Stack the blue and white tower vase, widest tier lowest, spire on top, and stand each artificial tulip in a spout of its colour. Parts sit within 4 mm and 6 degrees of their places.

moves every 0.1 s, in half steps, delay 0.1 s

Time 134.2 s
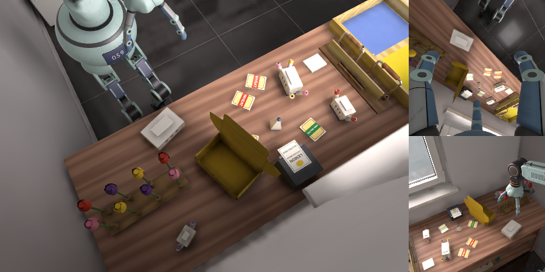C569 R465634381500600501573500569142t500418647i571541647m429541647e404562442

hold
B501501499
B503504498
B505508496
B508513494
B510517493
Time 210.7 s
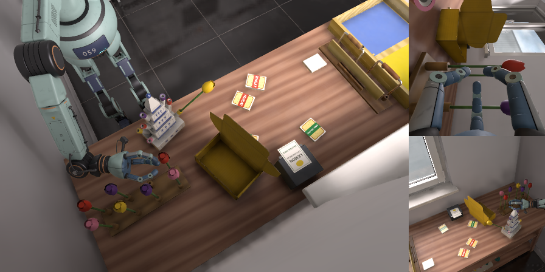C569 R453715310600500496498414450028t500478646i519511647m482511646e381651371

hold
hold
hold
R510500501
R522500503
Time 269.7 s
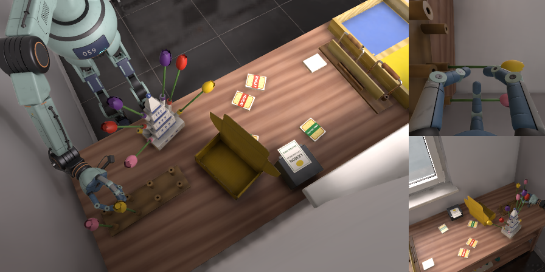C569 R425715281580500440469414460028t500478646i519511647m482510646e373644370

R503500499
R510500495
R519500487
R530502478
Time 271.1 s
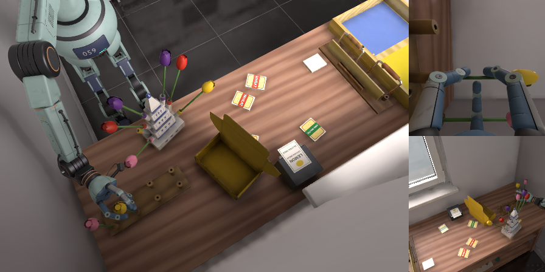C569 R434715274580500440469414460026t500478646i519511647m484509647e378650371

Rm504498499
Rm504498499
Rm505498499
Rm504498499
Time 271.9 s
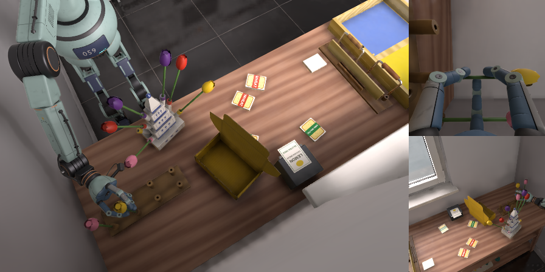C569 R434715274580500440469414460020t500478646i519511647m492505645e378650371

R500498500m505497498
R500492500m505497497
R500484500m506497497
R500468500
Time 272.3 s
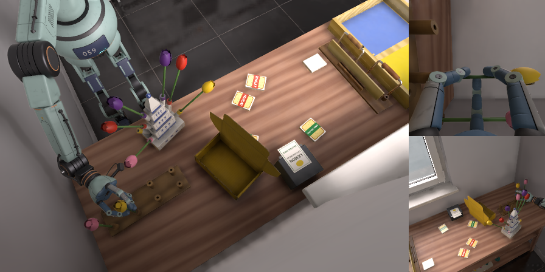C569 R434714274580500440469414460019t500477646i520510647m494504644e378649371

R501452498m506497497
R500446500
R500446500
R500460500
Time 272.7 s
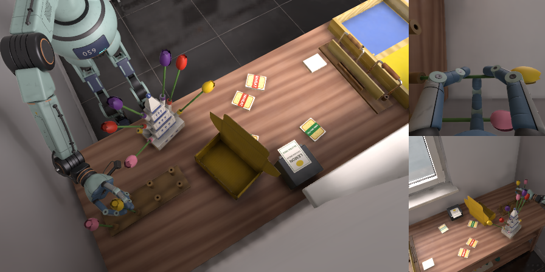C569 R434705274580500440469414460019t500477646i520510647m495503644e378641371

R501474498
R501488498
hold
hold
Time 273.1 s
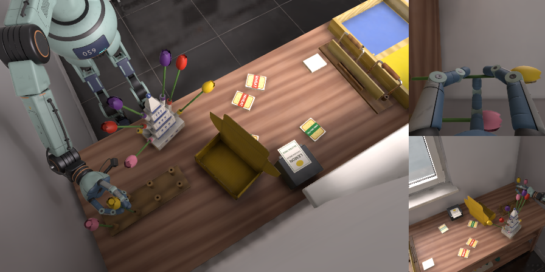C569 R434699274580500440470414460018t500477646i521510647m495503644e378636372

R489496507501502498500
R476492515504506495500
R457486530508514490500
R441480544511520485500
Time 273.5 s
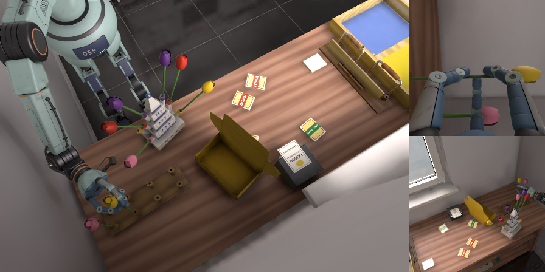C569 R430698276578499437466416459018t500477646i521510647m495503644e377631373

R437478557514524482500
R443478565517526480500
R456482570517526480500
R469486576515526480500
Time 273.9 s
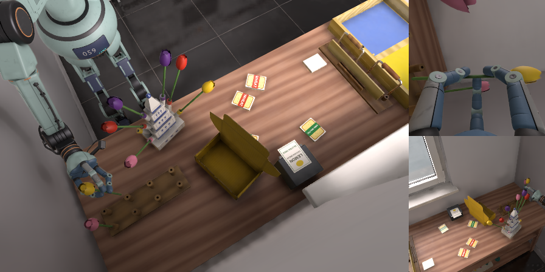C569 R418693287566497425449425458018t500477646i521510647m495503644e376619377

R476490579515526480500
R480494580518526478500
R486498582518528478500
R490502583515528480500
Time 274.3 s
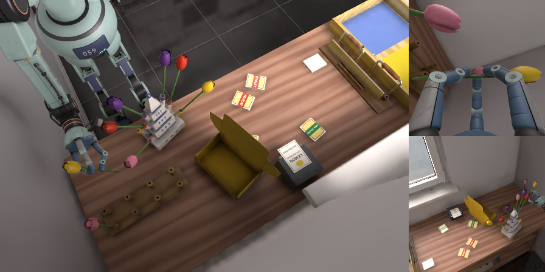C569 R411691304550499413431439461018t500477646i521510647m495503644e380608383

R493506586515528480500
R496508589515526480500
R500508590515526480500
R502510585515526480500
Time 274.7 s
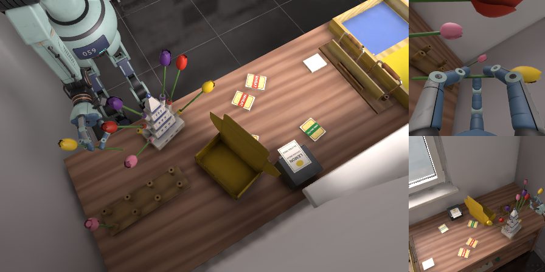C569 R409692325529505405415456472018t500477646i521510647m495503644e392602391

R510516573512522483500
R516524554508516488500
R519526532506510494500
R518524516
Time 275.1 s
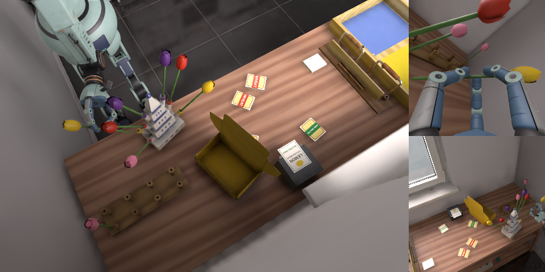C569 R410695338517510402408467481018t500477646i521510647m495503644e402602395

R513514506
hold
R500500500
hold
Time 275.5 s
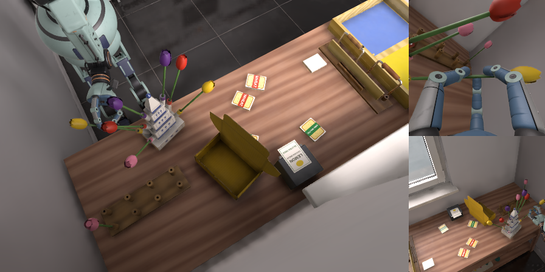C569 R412699340515511402407468482018t500477646i521510647m495503644e406605395

hold
R506504502
R510510503499500502500
R511512504
R511514504
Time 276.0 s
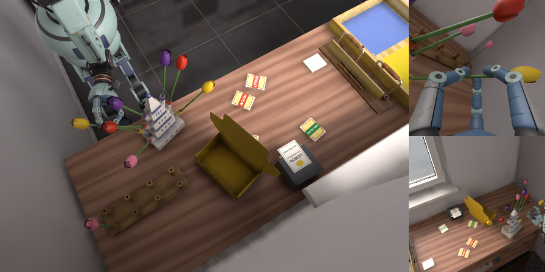C569 R413700341515511402407467482018t500477646i521510647m495503644e407606395

R513518504
R517520506
R519524506
R519524506
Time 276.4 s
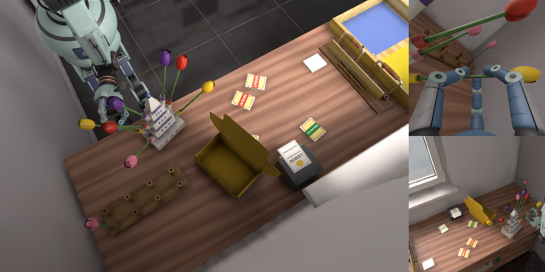C569 R417704342515511402407467482018t500477646i521510647m495503644e411610395

R519524506
R517520506
R511516504
R508508502
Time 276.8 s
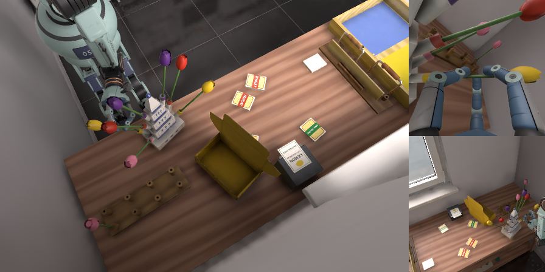C569 R421709343515511402407467482018t500477646i521510647m495503644e416616395

hold
R500502500
hold
hold
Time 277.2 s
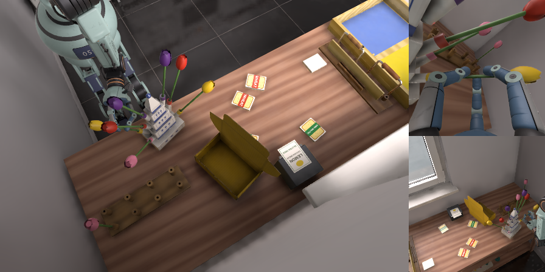C569 R421710343515511402407467482018t500477646i521510647m495503644e416616395

Rm497501500
hold
Rm497502500
Rm498502500
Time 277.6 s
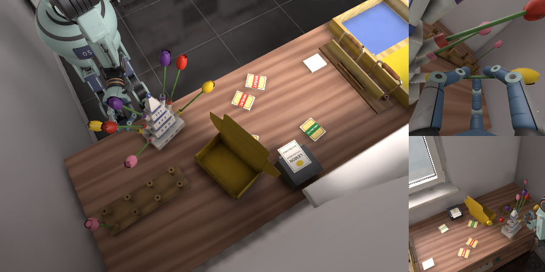C569 R421710343515511402407467482020t500477646i520511647m492504644e416616395

Rm498502500
Rm498502500
Rm497502500
hold
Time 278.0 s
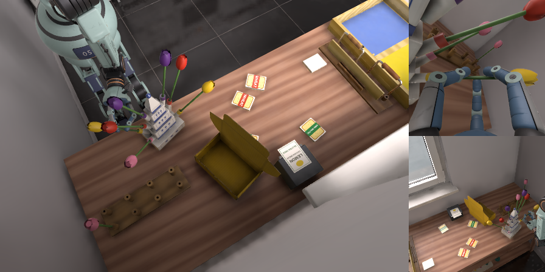C569 R421710343515511402407467482022t500478646i519511647m490506644e416616395

Rm497501500
Rm497502500
Rm497502500
Rm495503502
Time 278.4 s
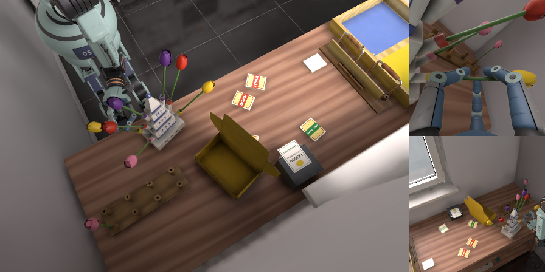C569 R421710343515511402407467482025t500478646i519511647m486508644e416616395

R501498503
R503496511
R502492526
R497492547m499500501
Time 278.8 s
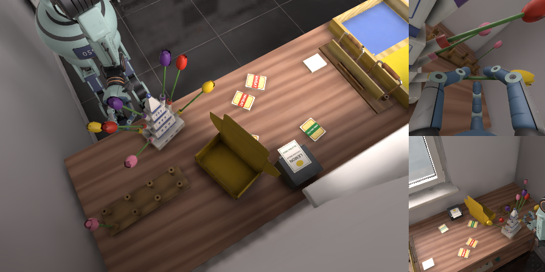C569 R421709346515511402407467482027t500478646i519511647m482510646e418615397

R490494562
R486502548497498501500
R481514519497498503500
R473534485496496507500
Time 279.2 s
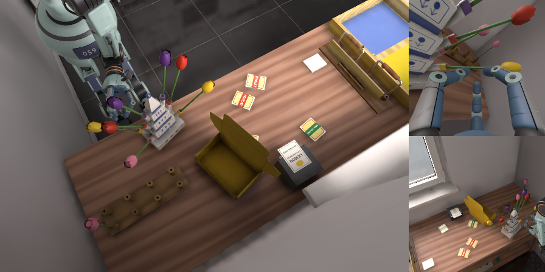C569 R419709355516510402408466481028t500478646i519511647m482511647e422617399

R465546459494494511500
R453546436491490514500
R446538419489486520500
R448526407488484523500
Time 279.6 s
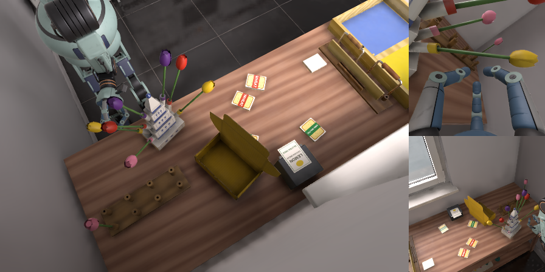C569 R411718345521507402412457478028t500478646i519511647m482510647e413628387

R455516401487482525500
R468516397487482525500
R480520394487482525500
R489514393487482525500
